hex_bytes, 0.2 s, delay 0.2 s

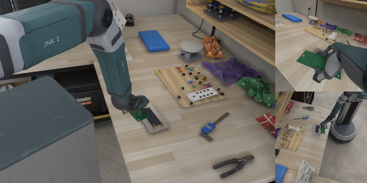R -6 692 808, -25 88 41, 86 1 51, 32, tips 16 15 110, 16 80 110, 6 45 63. Base. Camera 761, 1 59 81, 100 -2 0

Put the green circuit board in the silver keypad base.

72B9F07A67AD7FD899D0E8117FE7FD800800800800800800800800800
